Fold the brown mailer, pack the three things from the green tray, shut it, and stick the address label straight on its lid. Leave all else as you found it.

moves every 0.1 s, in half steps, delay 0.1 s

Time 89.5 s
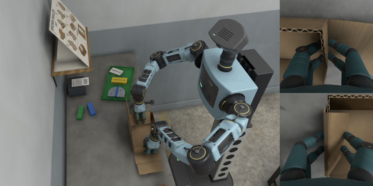C547 R498803483500600500519500402038t518489631i519543631m481543631r481489631e530750553 L510808429478597505518509402000t518510632i519494631m481497630r481509630e558725366

L497496497507500459500e477498525
L496494498507500459500t501496498i500499498
L497494500509500464500t501493497i500495499
L500496500505500475500t501490495i500493499
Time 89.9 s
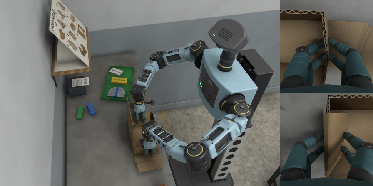C547 R498803483500600500519500402038t518489631i519543631m481543631r481489631e530750553 L509807429502600509519508402001t519509631i519492631m481497630r481509630e555725369

Lt500491495i500496498
L503502500t500494497i500501498
L503502500502498496500t499499500i500509497
hold
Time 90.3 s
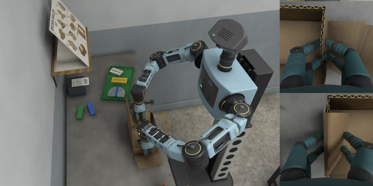C547 R498803483500600500519500402038t518489631i519543631m481543631r481488631e530750553 L509807429507599510520508402000t519503628i519487630m481497630r481509630e554725371

hold
Lt500505502
Lt500508504
Lt500499500i500513495
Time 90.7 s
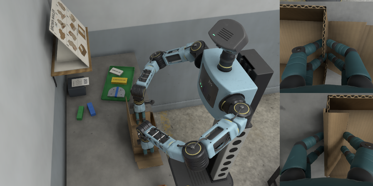C547 R498803483500600500519500402038t518489631i519543631m481543631r481488631e530750553 L509807429507599511520509402001t518507631i519491630m481497630r481509630e554725371

L503504497499500498500t500491497i500515493
Lt500487494i500515492
Li500515491
hold
hold
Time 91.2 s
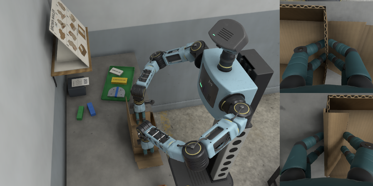C547 R498803483500600500519500402038t518489631i519543631m481543631r481488631e530750553 L509807429507599510520508402000t518509631i519495628m481497630r481509630e554725371

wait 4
Rt501500500i500503500m500503500r500499500
Rt501500500r500499500
Rt500501500i500503500m500503500r500501500
Rt499501500i500503500m500503500r500501500
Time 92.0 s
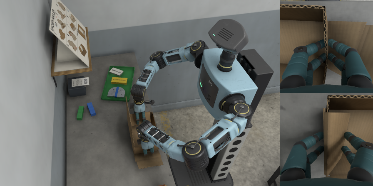C547 R498803484500600500519500402042t519489632i519546631m481546631r481487631e530750553 L509807429507599510520508402000t518509631i519495628m481497630r481509630e554725371

Ri500503500m500503500
Rm500503500
Ri500502500m500503500
Ri500502500m500503500
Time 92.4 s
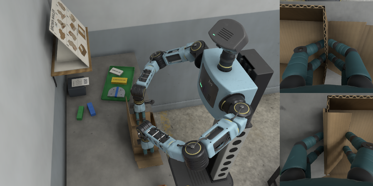C547 R498803484500600500518500402044t518489632i519549631m481549631r481488631e530750553 L509807429507599510520508402000t519509631i519495628m481497630r481509630e554725371

hold
hold
hold
L504506499500500506500
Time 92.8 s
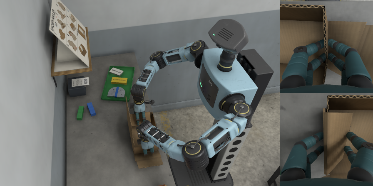C547 R498803484500600500519500402046t518489632i519551631m481551631r481488631e530750553 L509807429507599510520508402000t519509631i519495628m481497630r481509630e554725371

Ri500499500 L504508499498500513500
L506510498496498520500
L507512499497498521500
L507514499497500521500
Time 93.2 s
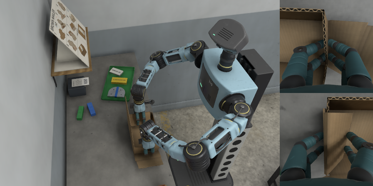C547 R498803484500600500518500402046t518489632i519551631m481551631r481488631e530750553 L509807429499600508520508402000t519508631i519495628m481497630r481509630e555725369

L507514499497500521500
L507514499
hold
hold
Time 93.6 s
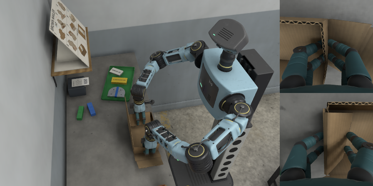C547 R498803484500600500518500402046t518489632i519551631m481551631r481488631e530750553 L509808429489599507519509402000t518508631i519494628m481497630r481509630e557724367

hold
hold
L504514499500500500500e497498503
L504516499500500503500
L506518500
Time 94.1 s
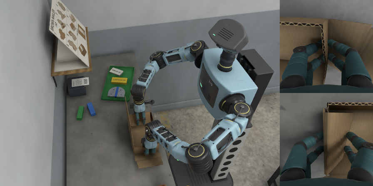C547 R498803484500600500519500402046t518489632i519551631m481551631r481488631e530750553 L509808429488599507519509402000t518508631i519494628m481497630r481509630e557724367

L506518500498500504500
L504518499500500503500
L504516499
hold
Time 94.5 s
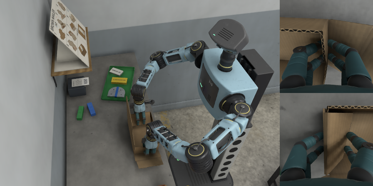C547 R498803484500600500518500402046t518489632i519551631m481551631r481488631e530750553 L509808429486599506518509402000t518508631i519494628m481497630r481509630e556724367

hold
Ri500497501m500497501
hold
hold
Ri500498500m500497501
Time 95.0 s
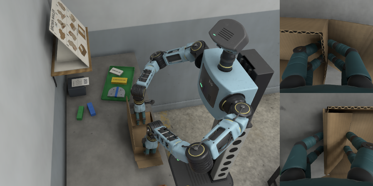C547 R498803484500600500518500402045t518488632i519550631m481550632r481488632e530750553 L509808429485599506518509402000t518508631i519494628m481497630r481509630e557724367

Ri500499500
hold
Ri500498500m500497501
hold
hold
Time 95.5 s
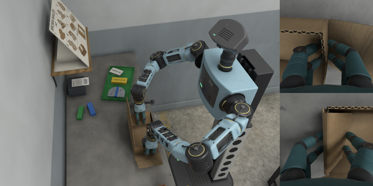C547 R498803484500600500519500402044t518488632i519549631m481548632r481487632e530750553 L509808429485599506518509402000t518508631i519494628m481497630r481509630e557724367

hold
hold
R499500498
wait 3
R500502500t501502499i500495500m500505498
R500504500500502500500
R500508500i500499500m500503499r500502499
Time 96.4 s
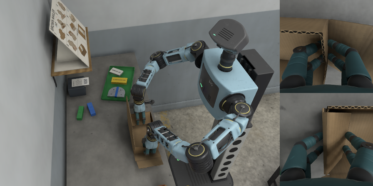C547 R498803484500600500519500402043t518488632i519547631m481549632r481487632e530750552 L509808429485599506518509402000t518508631i519494628m481497630r481509630e557724367

R502508499t500510496i500487500m500488501r500514494
R502508499t500517492i500473498m500472500r500525487
R502508499t500521488i500464494m500464496r500530482
R502508496t500517491i500472495r500525485
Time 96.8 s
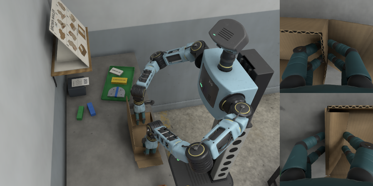C547 R498804484500600500518500402029t519494629i519539631m481541632r481494629e530750553 L509808429485599506518509402000t518508631i519494628m481497630r481509630e557724367

R502508493t500516494i500478493m500479493r500522488
R502508493t500512497r500518491
Ri500482493r500518491
R503506495i500480493
